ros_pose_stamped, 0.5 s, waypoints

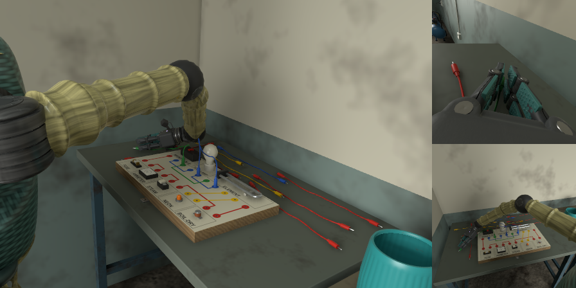R 799 266 38, -49 82 -31, 86 51 -1, 11. Base. Camera -202 -871 566, 75 57 -33, 62 -79 5
pose: {position: {x: 0.7992, y: 0.2657, z: 0.0380}, orientation: {x: -0.401, y: -0.702, z: -0.287, w: 0.513}}
gripper: {position: 0.0105}
base: {forward: 0.0000, left: 0.0000, turn_left: 0.000}

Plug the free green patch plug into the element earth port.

pose: {position: {x: 0.7934, y: 0.2273, z: 0.1680}, orientation: {x: -0.592, y: -0.612, z: -0.349, w: 0.392}}
gripper: {position: 0.0004}
